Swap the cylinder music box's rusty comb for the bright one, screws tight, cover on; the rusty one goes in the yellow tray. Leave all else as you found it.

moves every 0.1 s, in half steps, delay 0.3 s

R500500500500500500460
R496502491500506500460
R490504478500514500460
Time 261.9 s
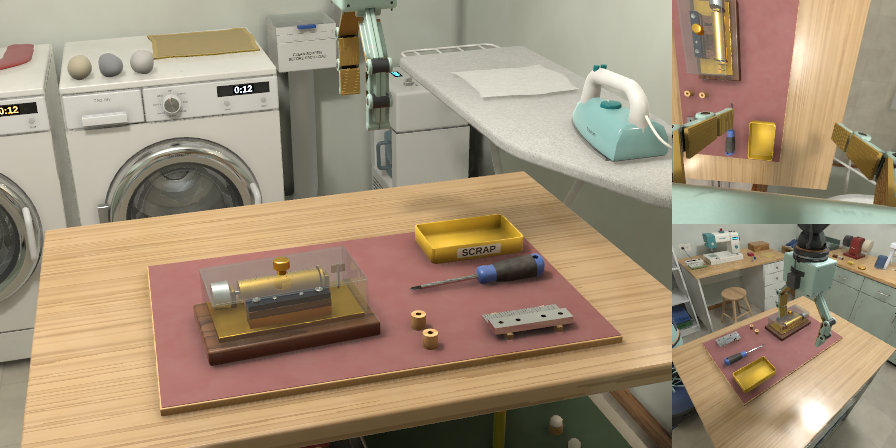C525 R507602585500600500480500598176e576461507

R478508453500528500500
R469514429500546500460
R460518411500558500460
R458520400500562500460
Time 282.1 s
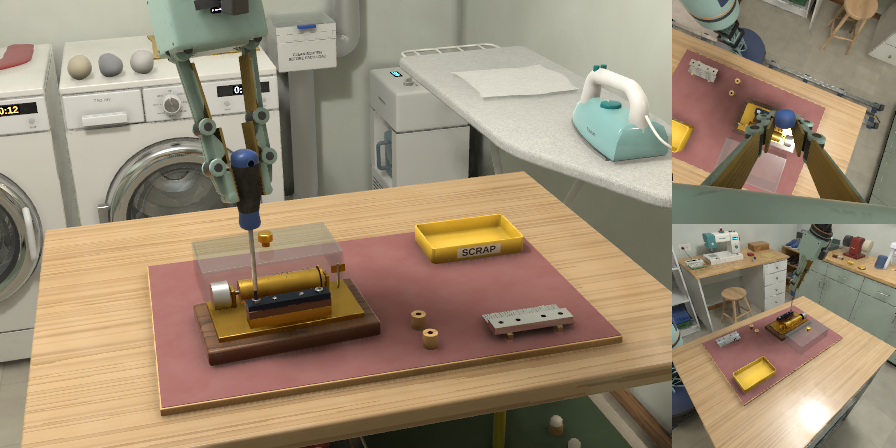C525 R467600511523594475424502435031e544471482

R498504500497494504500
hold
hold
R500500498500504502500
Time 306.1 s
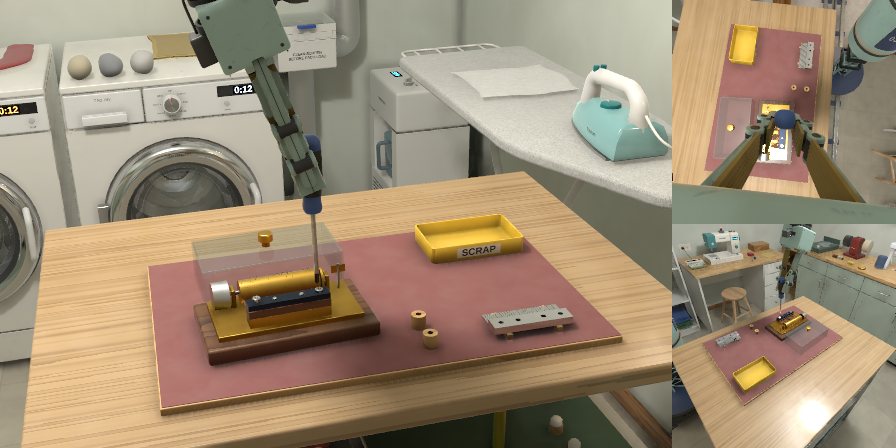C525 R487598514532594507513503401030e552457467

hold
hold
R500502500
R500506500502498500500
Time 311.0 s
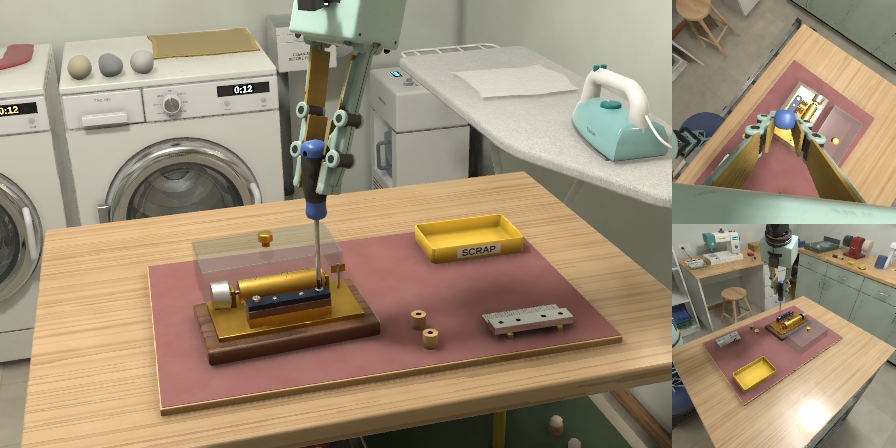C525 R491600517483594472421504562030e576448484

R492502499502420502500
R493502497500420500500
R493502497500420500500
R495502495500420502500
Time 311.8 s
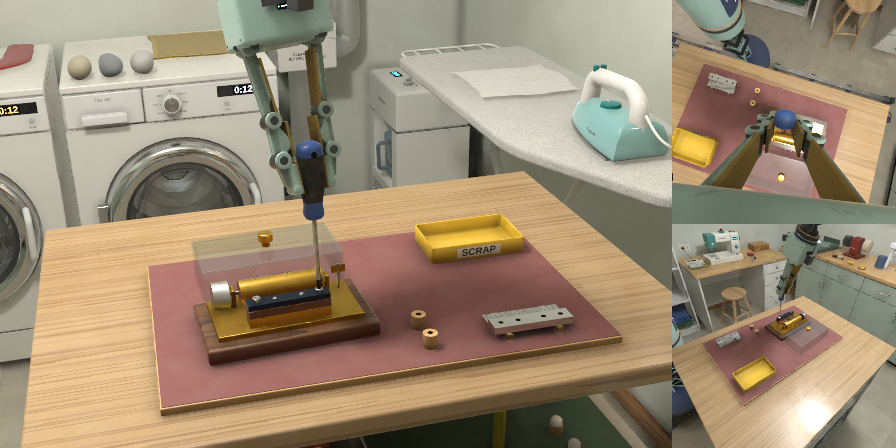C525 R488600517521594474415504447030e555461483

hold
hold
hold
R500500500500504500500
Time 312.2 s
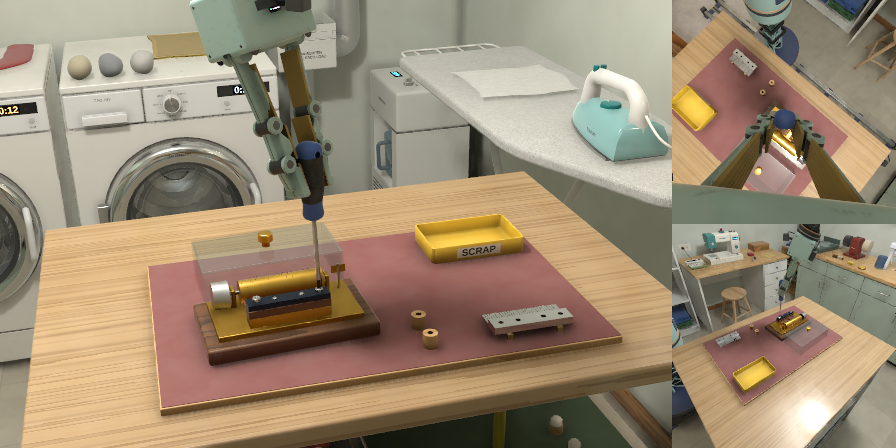C525 R487600516527594481433504426030e553462482

R500496502
R500492502
R500488500500506500500
R502490500502532500500
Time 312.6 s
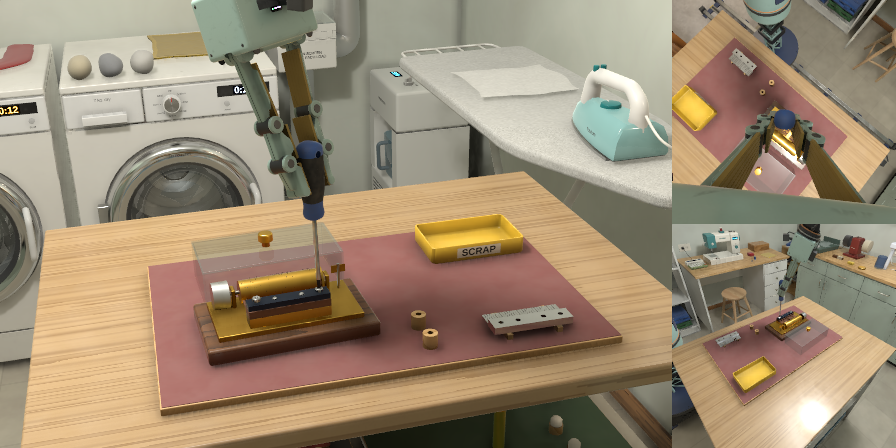C525 R487600517526594480431504427030e553462482

R506492501502562500500
R509496504500590500500
R509496506500606502500
R511498504500612502500
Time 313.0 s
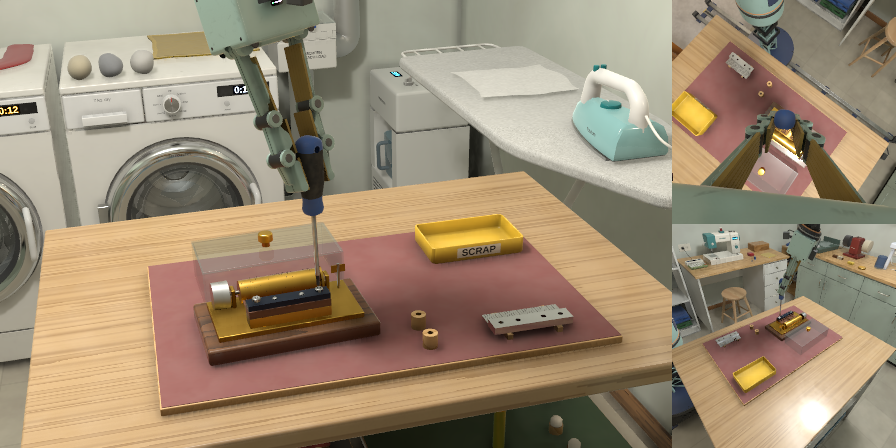C525 R488598517521595476416505445030e557460483

R512498500500614502500
R511498498500612502500
R511496498500608502500
R509496496502600500500
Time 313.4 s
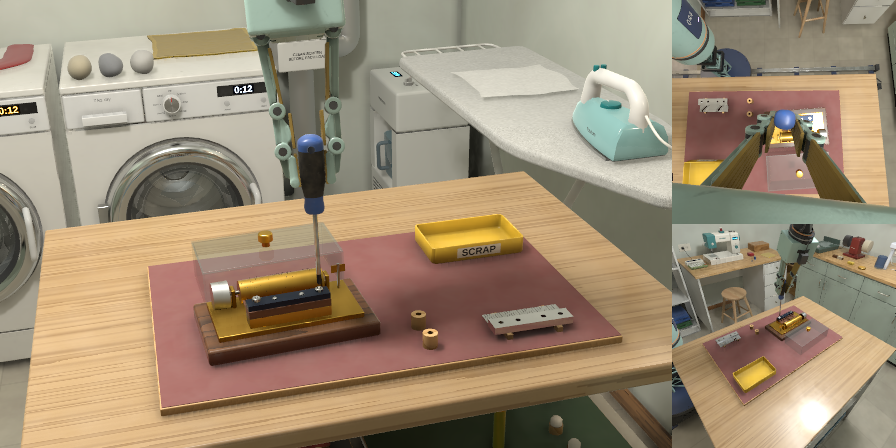C525 R489598517500595468401505513030e570452485

R507496495502594498500
R505498493500586498500
R503498493500574498500
R503498494500568498500
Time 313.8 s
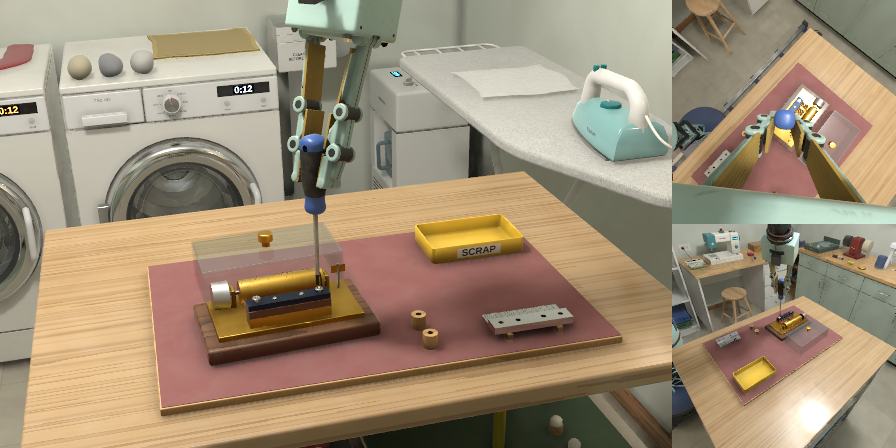C525 R491598516474594479447504585030e583442478

R501498494500562498500
R499500494500554500500
R499500494500548500500
R501498494500546498500
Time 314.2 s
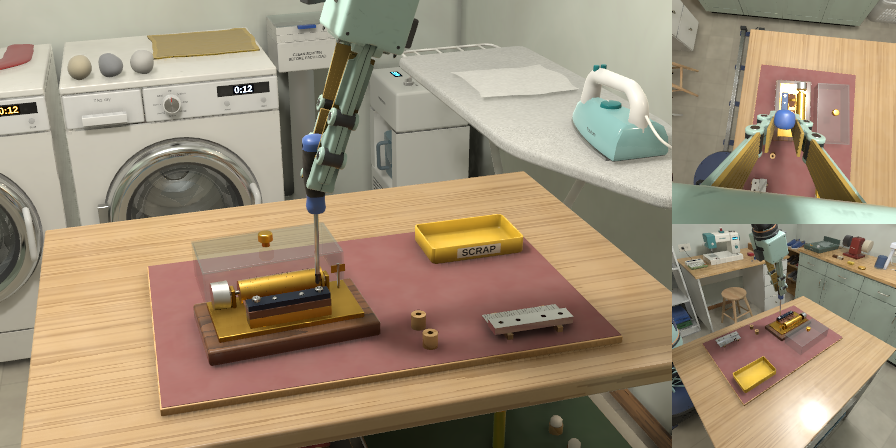C525 R492598515468594495497505600030e588437469

R501498496500544498500
R498498498500540500500
R498500498500538500500
R499500496500536500500
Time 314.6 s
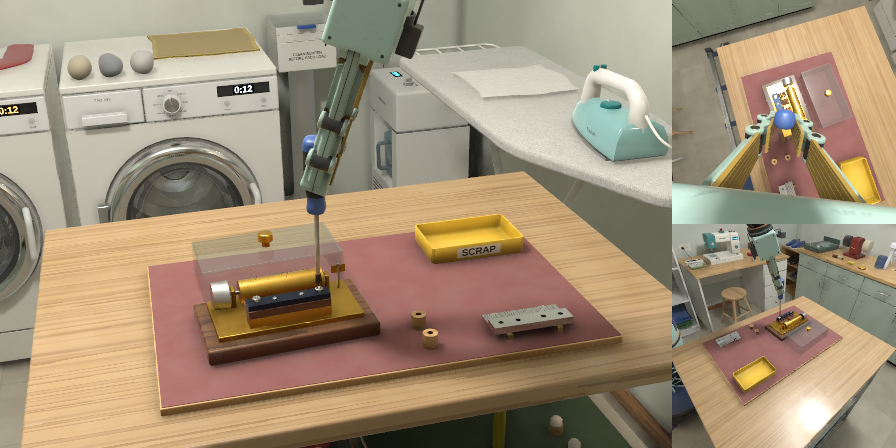C525 R492598514468595505528504596030e589435464

R499500496502536500500
R498500498502538500500
R497500495500538500500
R498500498500538498500
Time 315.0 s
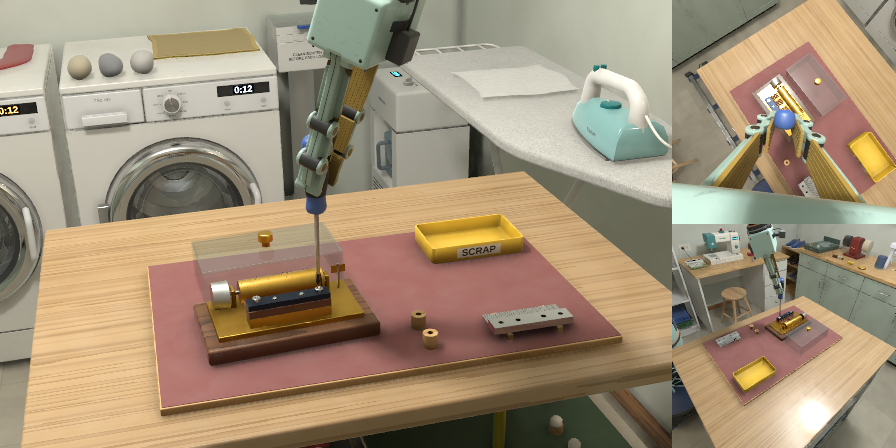C525 R492598513471594515556504583030e589434460

R498500498500538498500
R496500497500538500500
R496500497500540500500
R496500497500546500500
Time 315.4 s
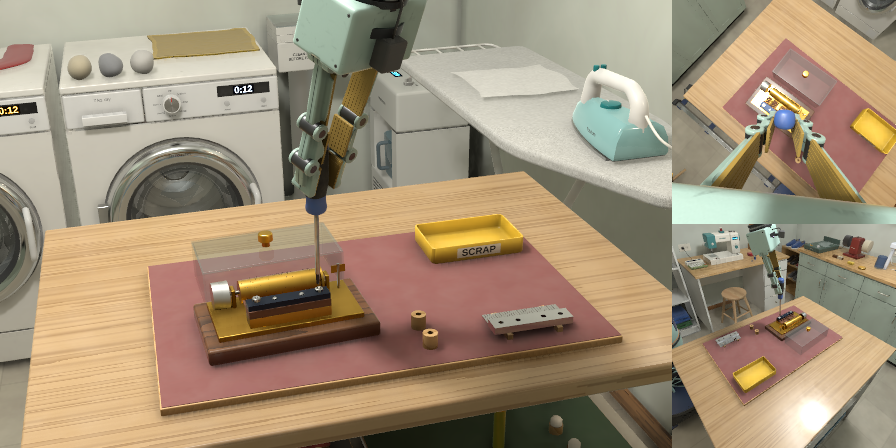C525 R491598513476595522575504566030e586435457

R496500497500550500500
R496500497500550500500
R494500497500556500500
R492500499500566500500
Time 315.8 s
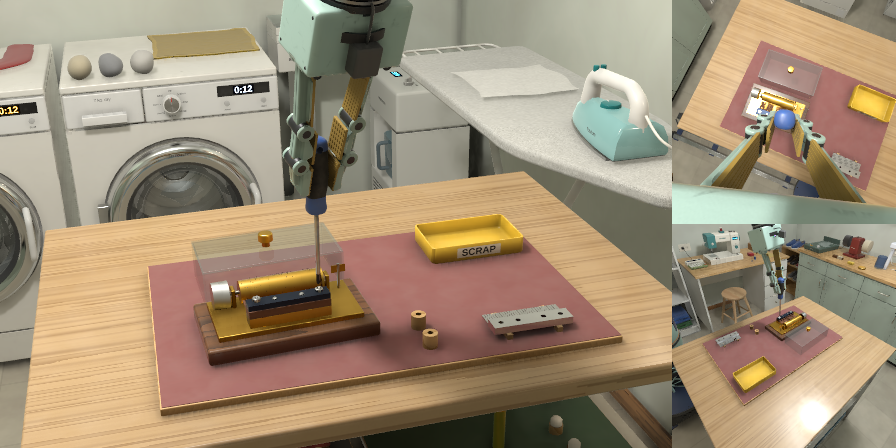C525 R491598512484595528592504539030e581436455

R492500500502570500500
R492502500502578498500
R492500500500590500500
R491502504500594500500
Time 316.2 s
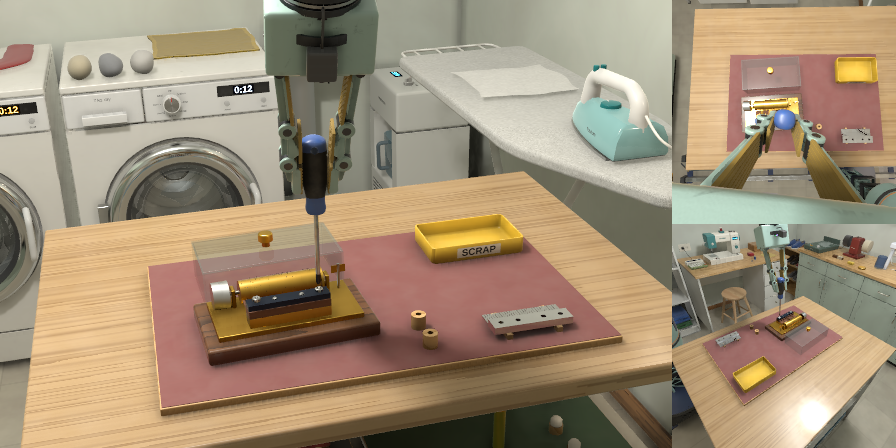C525 R490598512498595532600504495030e573440454

R493502505500586500500
R495504503500568500500
R498506502500536500500
R500508502500506500500
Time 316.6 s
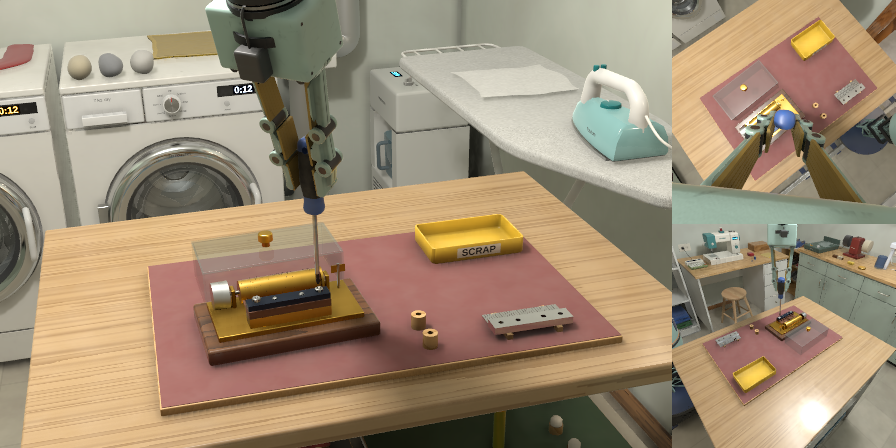C525 R488598512518595527576504435030e560448458

R502508500502492500500
R502510498502490502500
R500508498500490502500
R500504500500488500500
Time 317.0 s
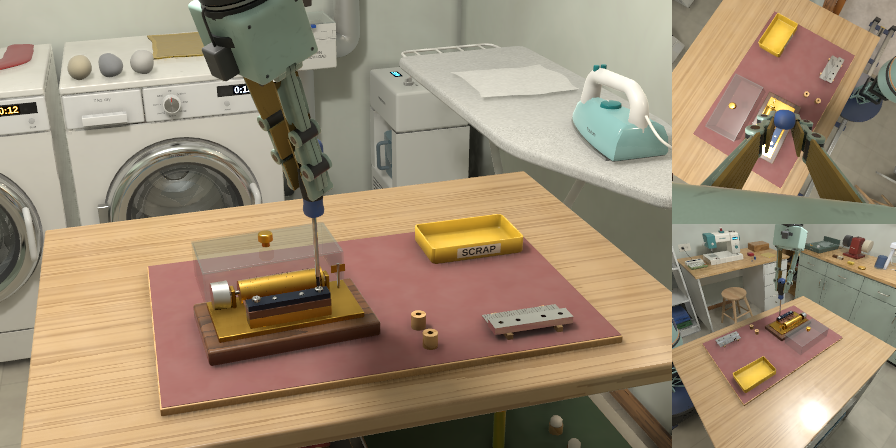C525 R487599513524595522560504420030e557451460

R500504500498484500500
R502504498500474500500
R504506499500456502500
R504506499500436500500
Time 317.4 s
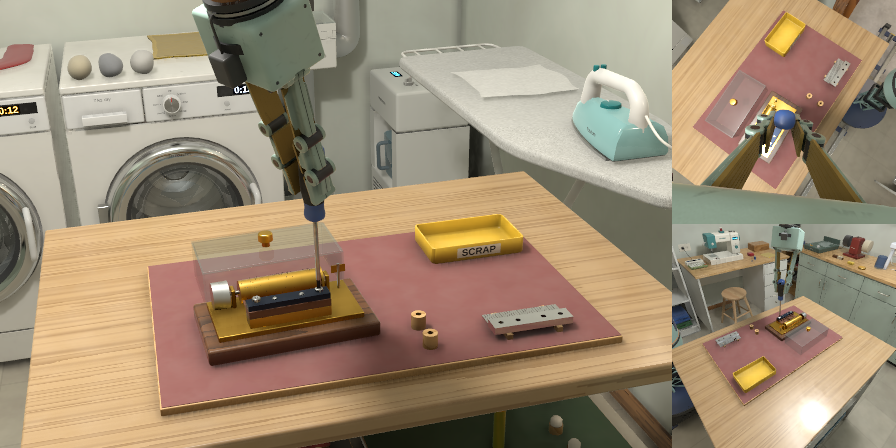C525 R487600512522594525567504426030e558450459

R506506499498420500500
R506506499498412500500
R508506500498416498500
R506506501498422498500
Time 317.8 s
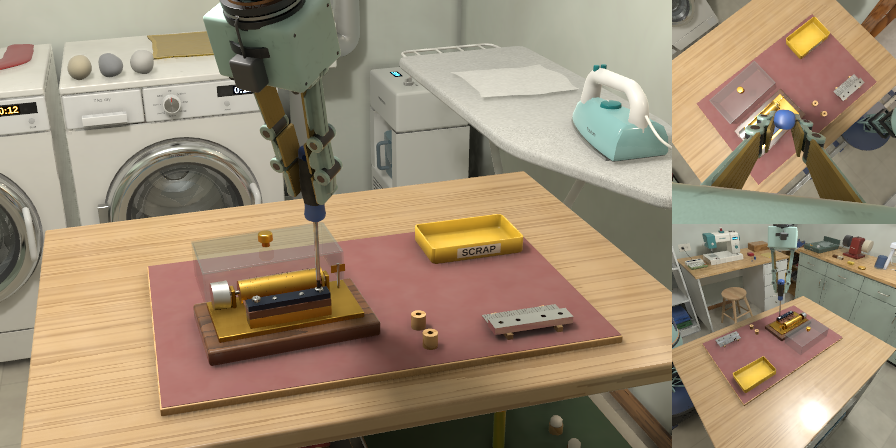C525 R489600512510594532590505456031e567444455

R506504503499432496500
R504504503498438498500
R504504503500444498500
R504504503500450498500
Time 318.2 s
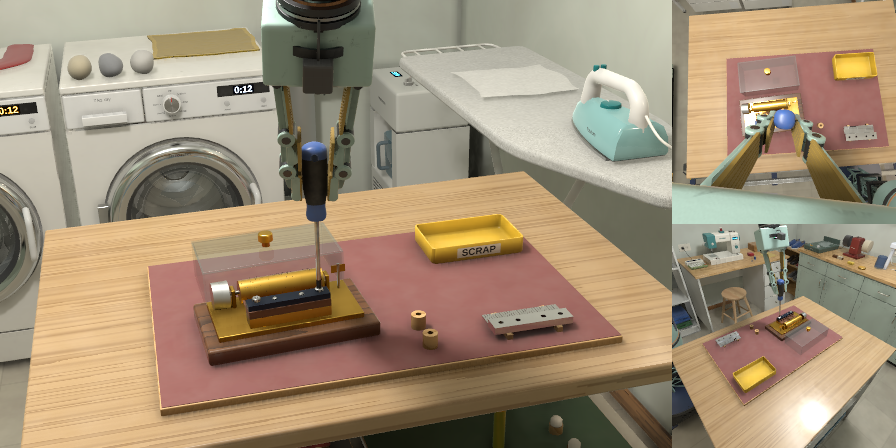C525 R490600512490594532599505516031e578438454

R502504502500456498500
R502504502500460498500
R504504503502462500500
R503504505500464500500
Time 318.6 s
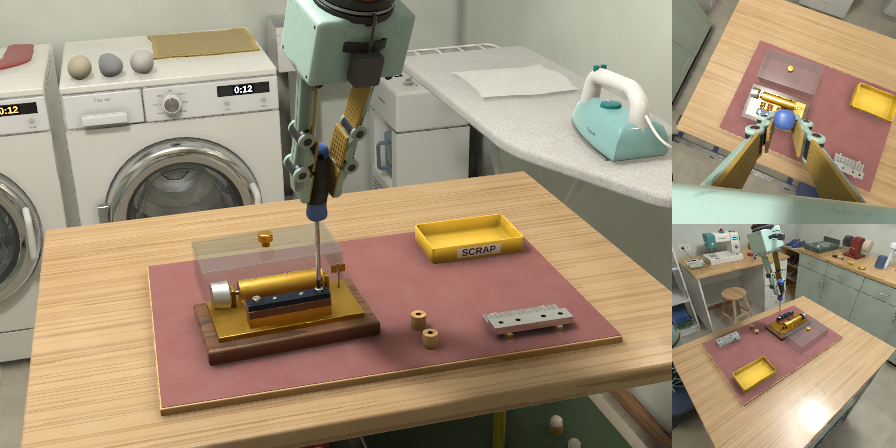C525 R491600512479594525584505554031e584436457

R501504504500464498500
R499504504500464498500
R502504502502466498500
R502504502502466500500
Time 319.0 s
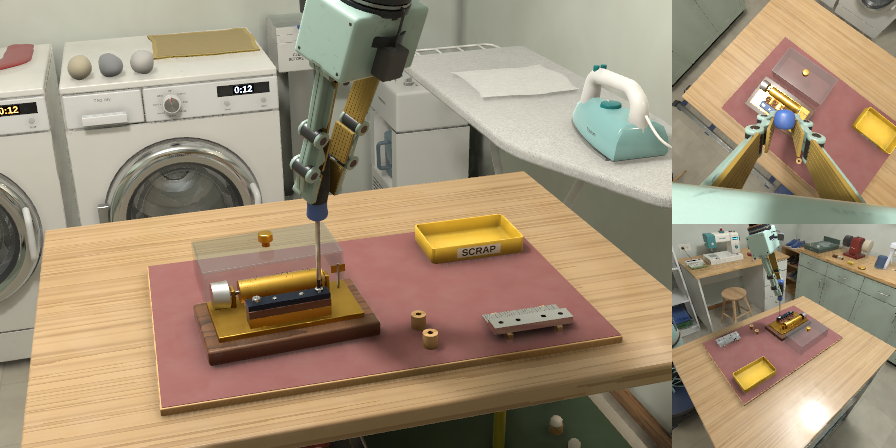C525 R492600513472594518566505575031e587435460

R499504504502464500500
R499504504500462500500
R499504504500460500500
R499504504502456498500
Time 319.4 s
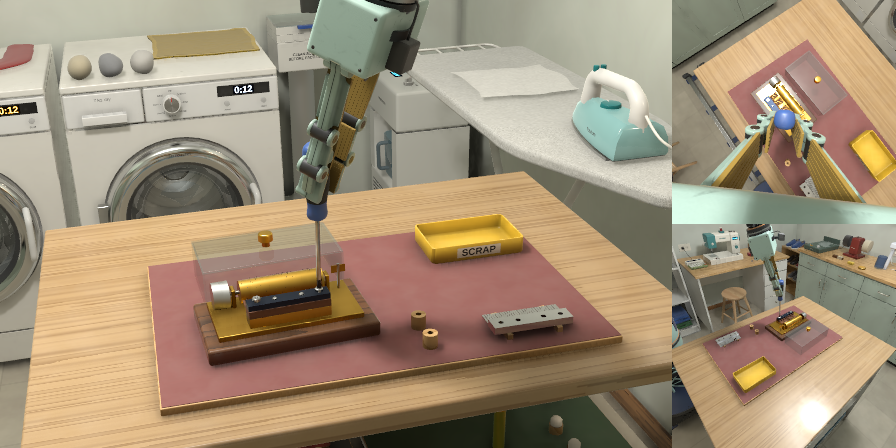C525 R492600514468594509540504592030e588435463

R499504504502452498500
R499504504502448500500
R499504506500440500500
R497504506502434500500
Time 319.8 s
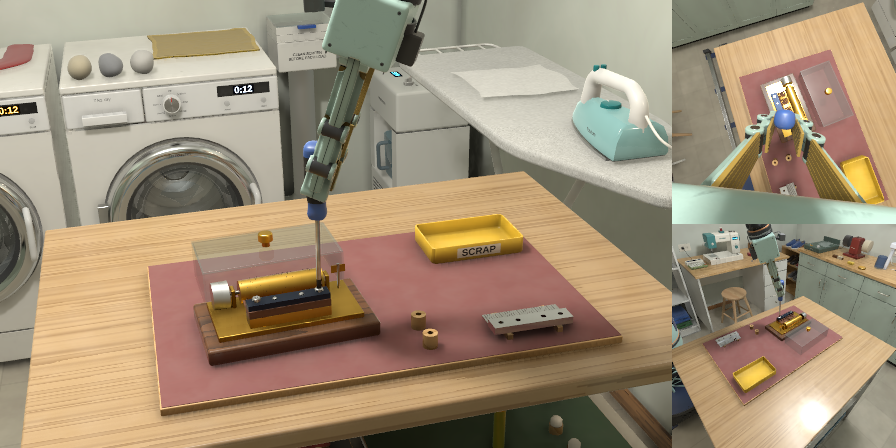C525 R492600514467594500513504599030e588437468

R495504505502428498500
R495504505502418500500
R495504505502412502500
R493504505500408502500
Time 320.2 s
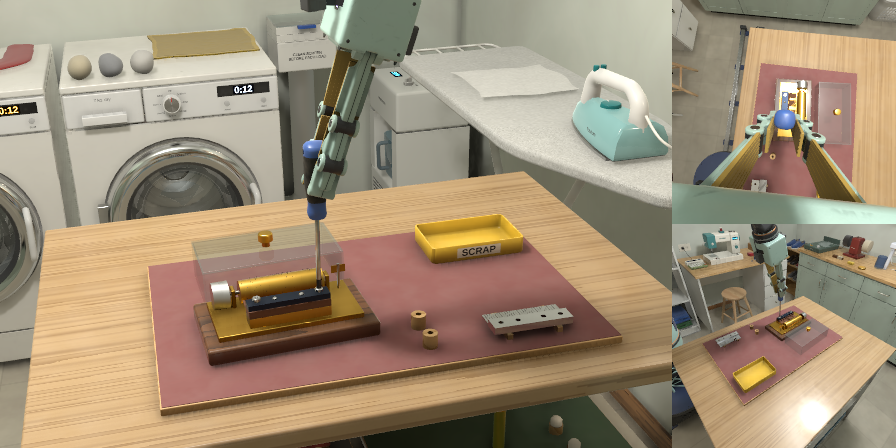C525 R492600516471595485467505594030e584441476

R491504502502406502500
R492504500502406502500
R492504499502406502500
R491504496500408502500
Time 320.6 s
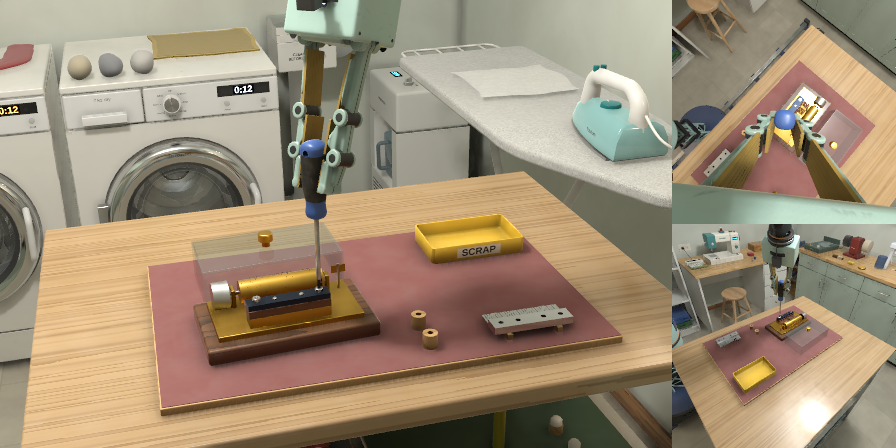C525 R491600517487594470415505553031e573450485

R491504494500406502500
R493504495500406502500
R495504495500412502500
R495504493500424502500
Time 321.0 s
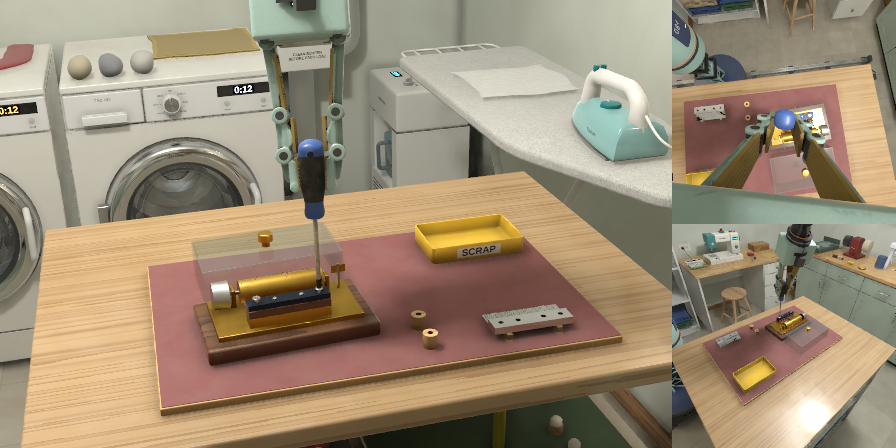C525 R489600517509594468401505485030e561458486

R497504495500446502500
R500504498500476502500
hold
hold
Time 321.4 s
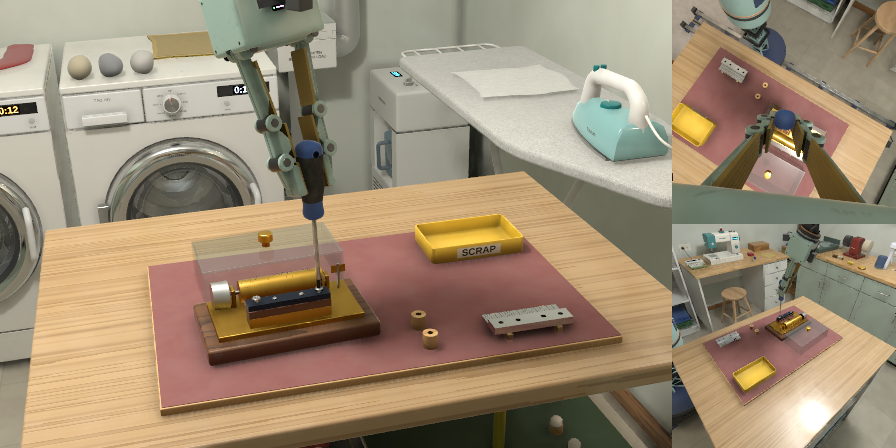C525 R487600516526594481430505429030e553462481

hold
R500500500502502500500
R500496500500504500500
R500492500
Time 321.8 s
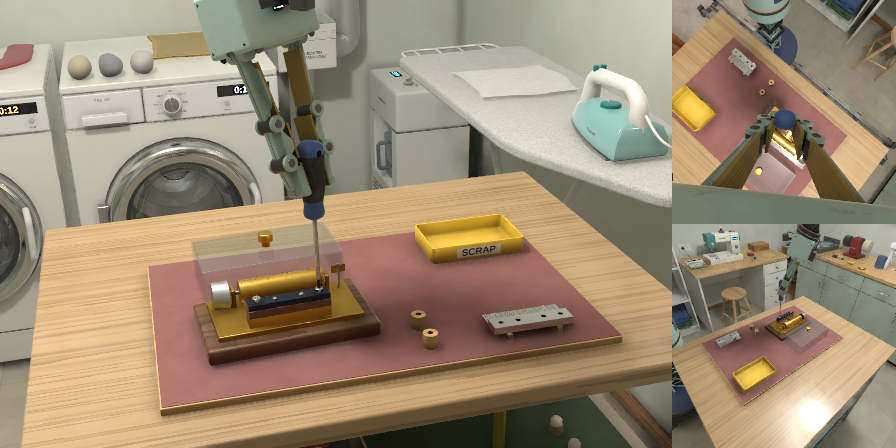C525 R487600516526595480432503427030e554461481

R500488500500508500500
R502488500500532500500
R504492503500560500500
R507496505500588502500
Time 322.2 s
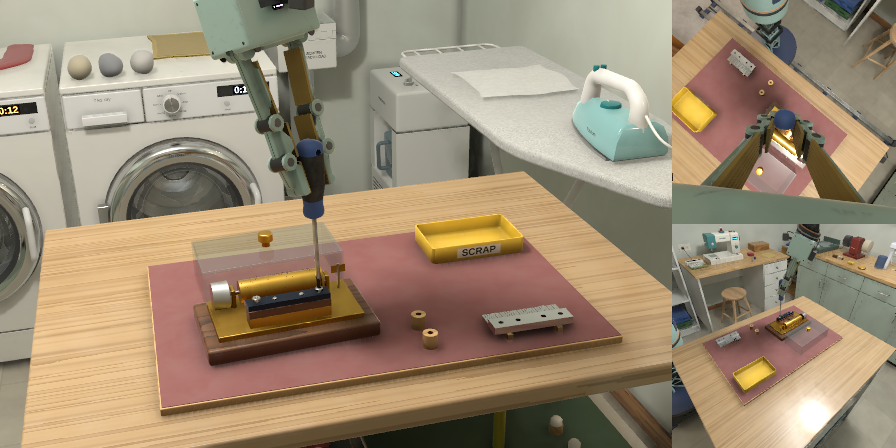C525 R487599516525595480430504429030e554461481

R509498506500606502500
R513498505500612502500
R510498502500612502500
R511496498500612502500
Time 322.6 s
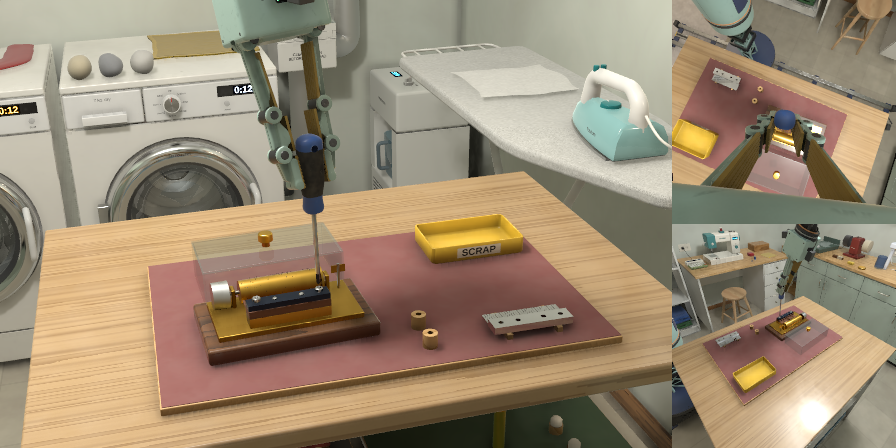C525 R488598517513595471404505471030e563457485

R511496498500608500500
R509498496500600500500
R507498495502594500500
R505498493502586498500
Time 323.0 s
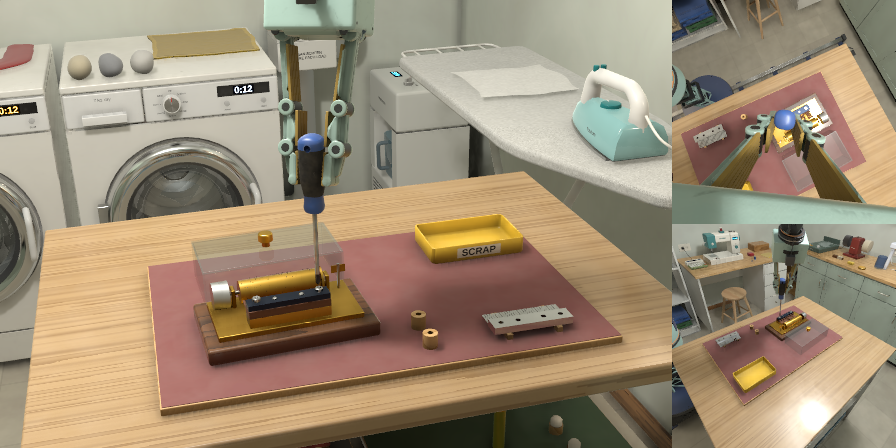C525 R490598517486594470415504552030e578446482

R505496493500576498500
R501500494500568498500
R501500494500562498500
R499500494500554500500
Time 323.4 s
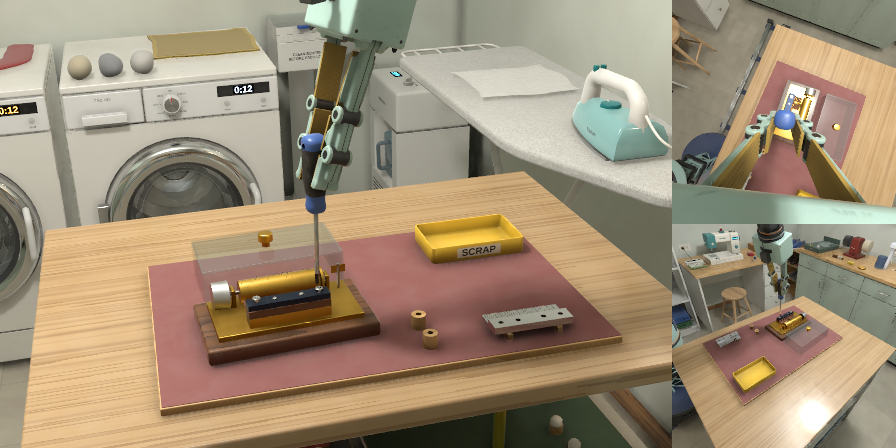C525 R492598516470594486467504594030e587439473

R501498494500548500500
R501498496500546500500
R499500496500544498500
R499500496500540498500
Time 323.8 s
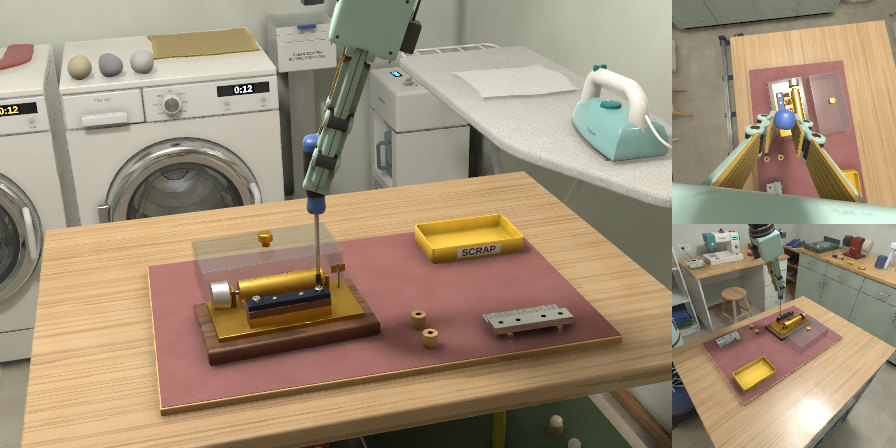C525 R492598515467594500511504599030e589435466

R499500496500538500500
R499498496500536500500
R498498498500536500500
R498500498500538500500
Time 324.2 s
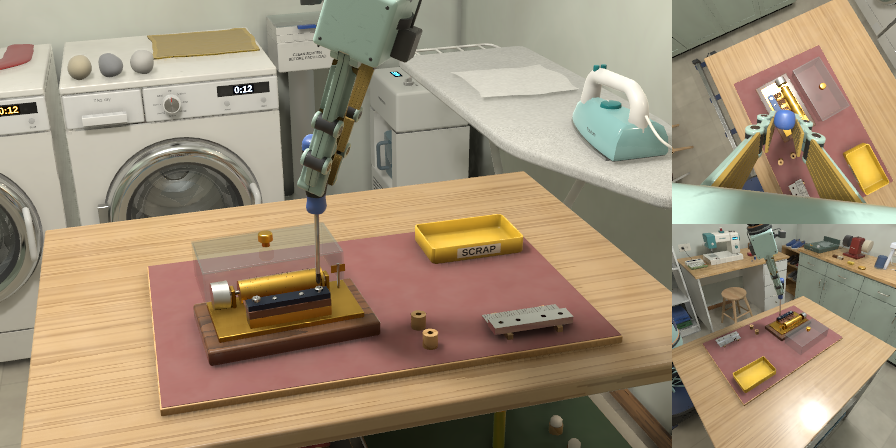C525 R492598514469595511545504589030e589434462

R498500498500538500500
R498500498500538500500
R496500497500538500500
R496500497500538498500
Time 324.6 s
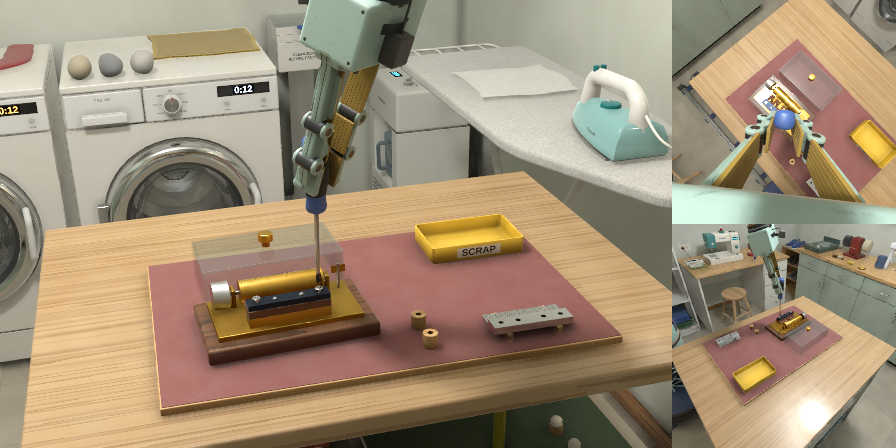C525 R492598513473595518565504576030e587434458

R497500495500540498500
R496500497500546500500
R496500497502550500500
R496500497500552500500
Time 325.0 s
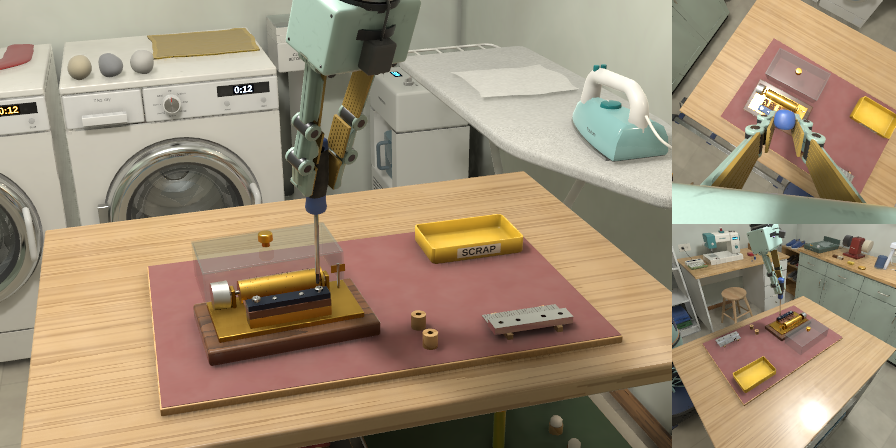C525 R491598513479595524584504555030e584435456

R494500497500558500500
R494500499500566500500
R492500500502572500500
R492502500500580498500
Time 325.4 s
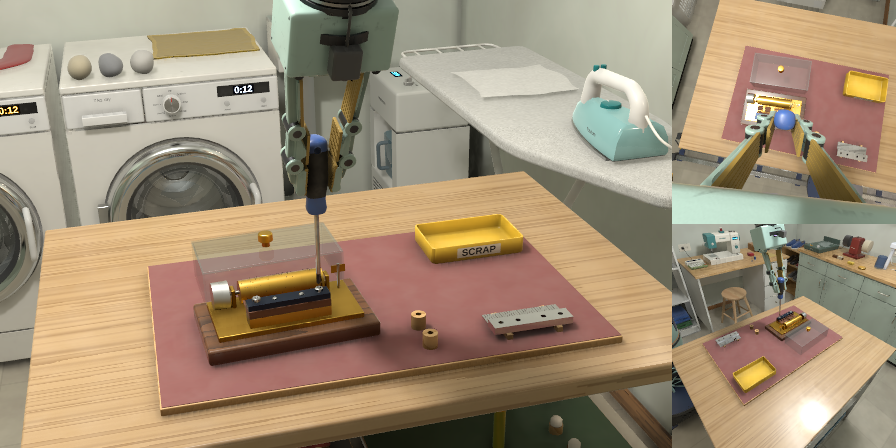C525 R490598512490595530598504520030e578438454

R491502502500590500500
R491502504500592500500
R493502503500586500500
R495502503500566500500
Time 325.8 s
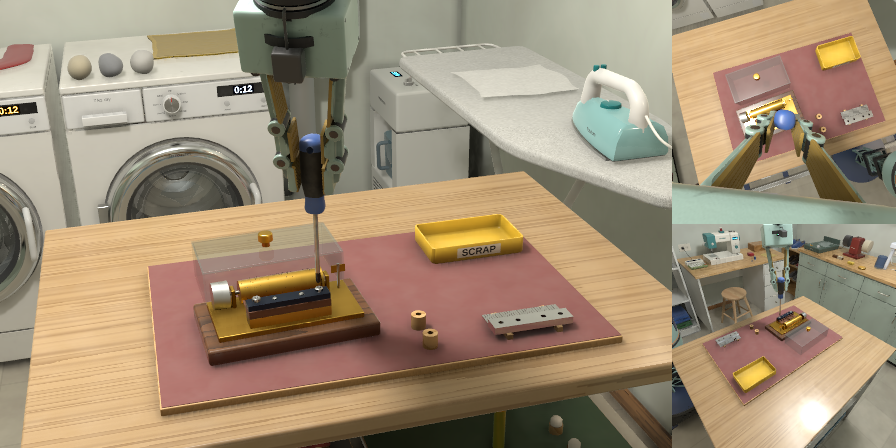C525 R488598512511595530589504455030e566444455

R498506502500532500500
R500508500500504500500
R500510500502494500500
R500510500502490500500
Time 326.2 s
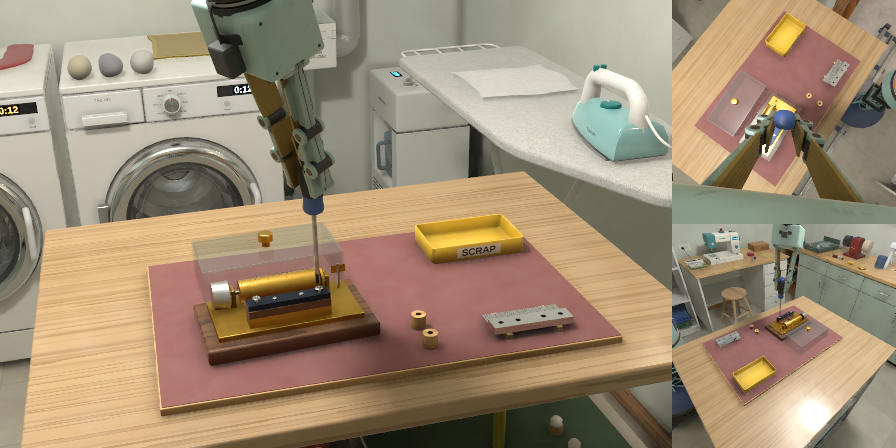C525 R487598513524595522559504420030e558451460

R500508498500488500500
R502504498500486502500
R502504500500484502500
R502506500500474502500
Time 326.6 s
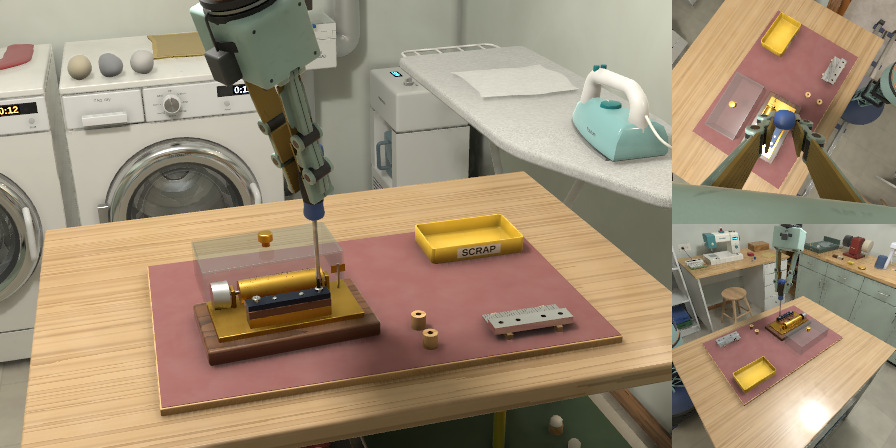C525 R487600512523594524564504423030e558451459

R502506498500454500500
R504506499500434500500
R506506499498418500500
R506506499498412500500
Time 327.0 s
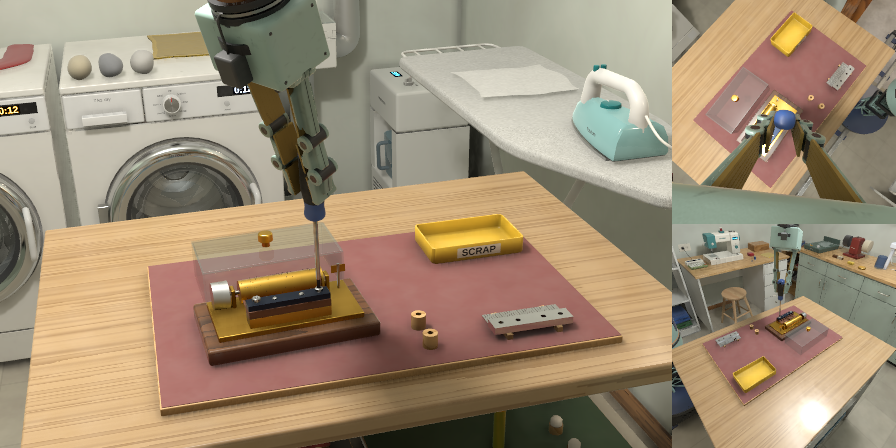C525 R488600512517594528579504439030e561448457

R508506500498416498500
R506506501498424498500
R506504503499432496500
R504504503498440498500
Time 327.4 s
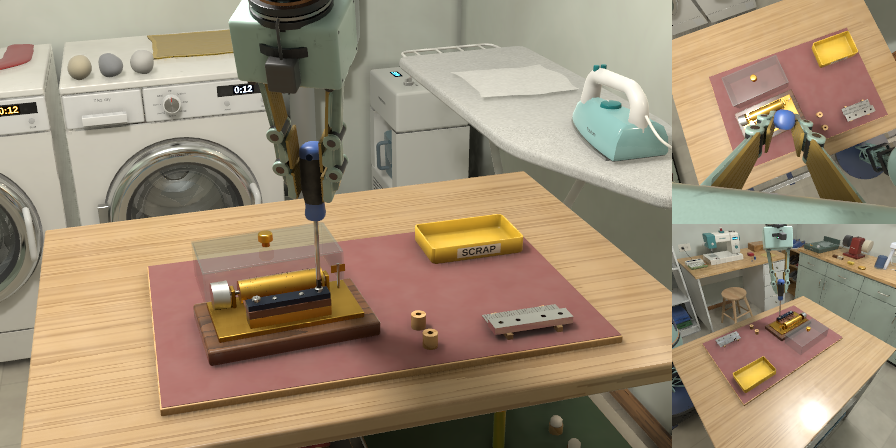C525 R490600512498594533599506489031e574440454

R506504503500446498500
R504504503500450498500
R504504503500454498500
R502504502500460498500
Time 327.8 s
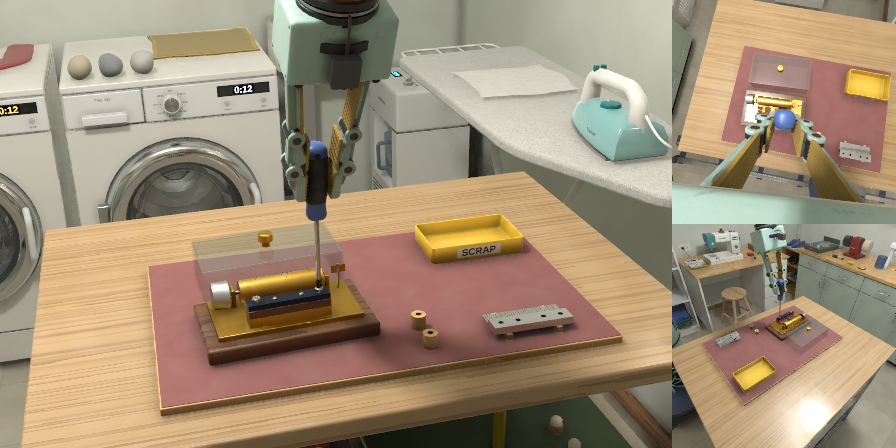C525 R491600512483594528592505538031e582436455

R502504502502462498500
R502504502502464498500
R502504502502464498500
R501504504500464498500
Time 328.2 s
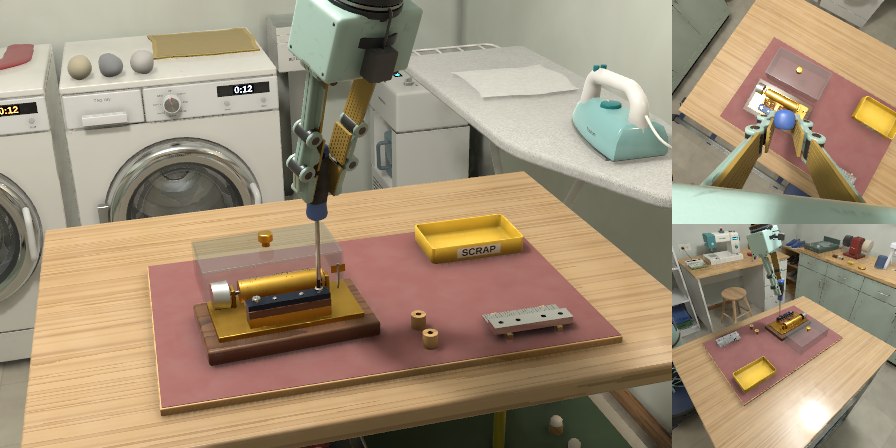C525 R492600513474595520572505569031e585435458

R501504504500464500500
R503504505500464500500
R501504504502464500500
R499504504502462498500
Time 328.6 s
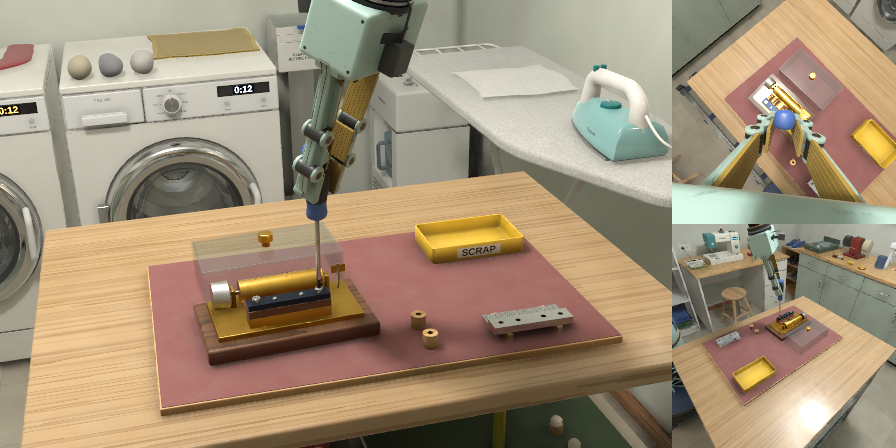C525 R492600513470595513551505586031e587435461

R499504504502460498500
R501504504502456500500
R501504504502450500500
R499504506500446498500
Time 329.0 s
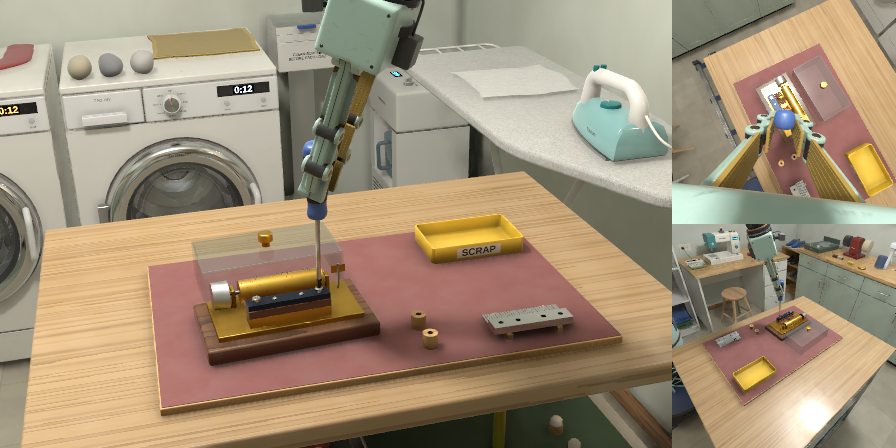C525 R492600514468595505528504596030e588436465

R497504507500438498500
R497504506502432500500
R497504506502424500500
R495504503504416501500
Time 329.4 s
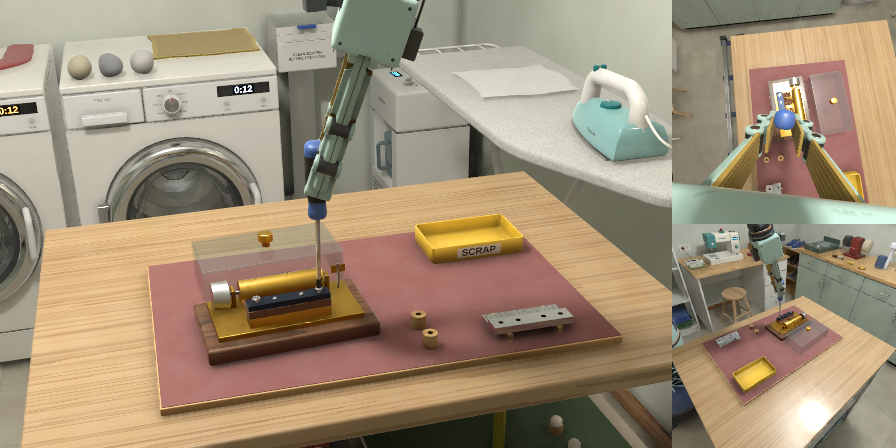C525 R492600515469595490484505599030e586439473

R493504505502410500500
R493504505500408502500
R491504502500408502500
R492504500502406502500
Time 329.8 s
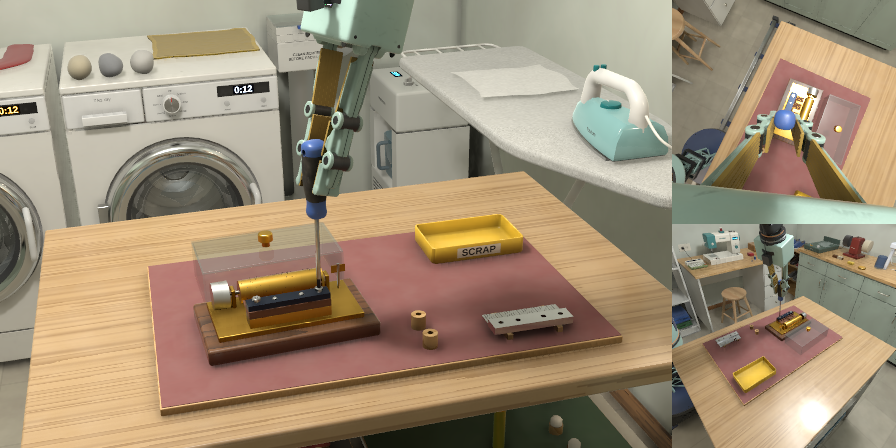C525 R491600517479595476436505576030e579446481

R492504499501406504500
R493504497501406504500
R491504496500406502500
R491504494500406502500
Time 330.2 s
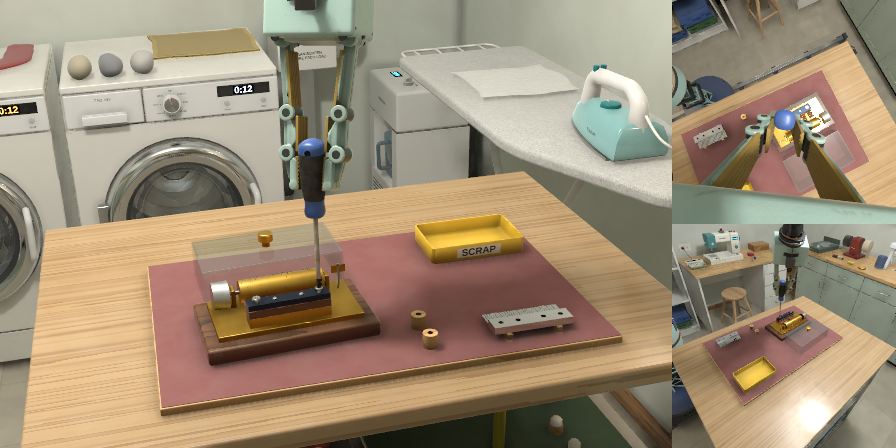C525 R489600518499595468402505517030e567455486

R493504495500414502500
R497504493500426502500
R499504496500452502500
hold
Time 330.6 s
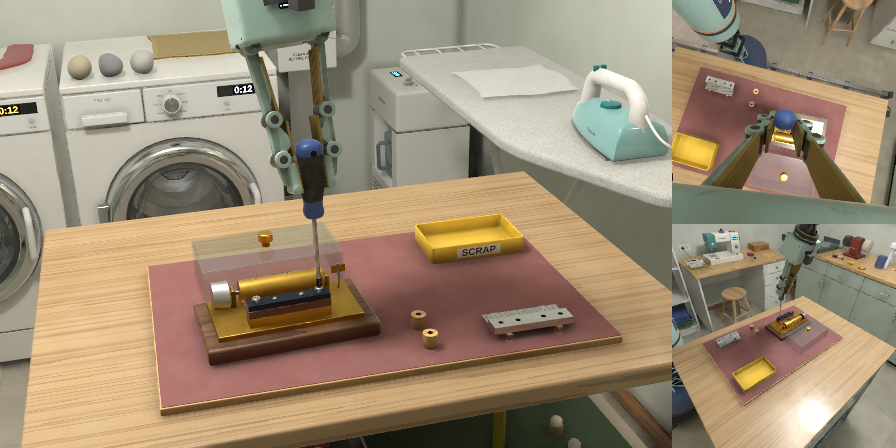C525 R487600517520594474414505449030e556461483

hold
hold
R500500500500504500500
R500496500
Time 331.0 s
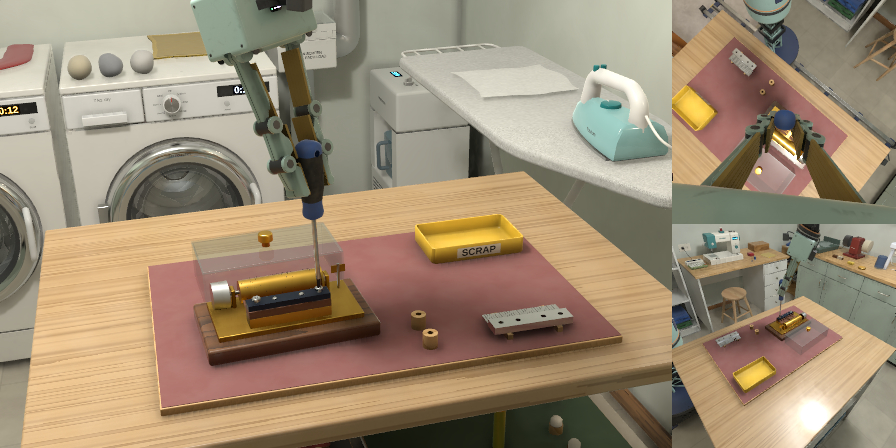C525 R487600516526595481432504427030e554461481

R500490500500504502500
R500482500
R502470500
R501462504498506498500
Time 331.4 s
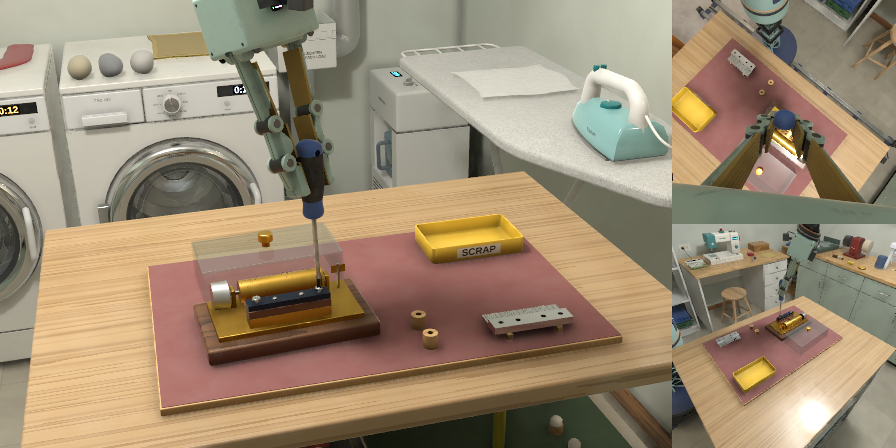C525 R487600516526595480431504428030e554461481

R503464517493530493500
R504476535488558486500
R507496548481578480500
R510512555480586478500
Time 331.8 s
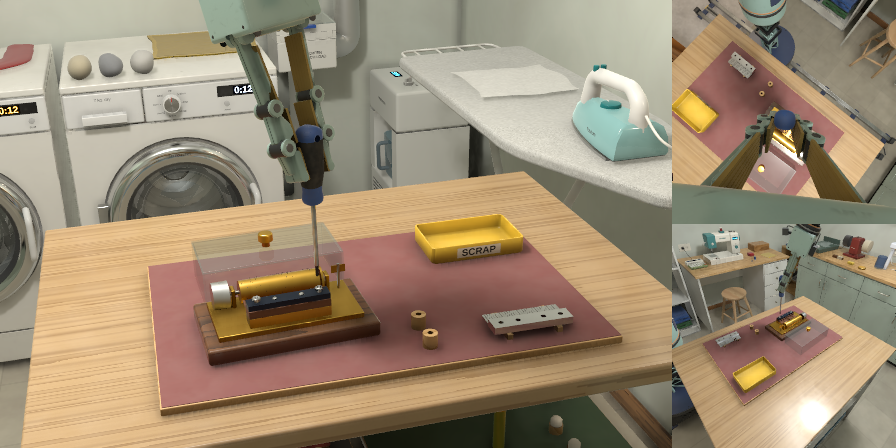C525 R487593517524595479427504432030e557459482

R513524559480588476500
R515526560479588472500
R519528561479586470500
R523532563478586467500
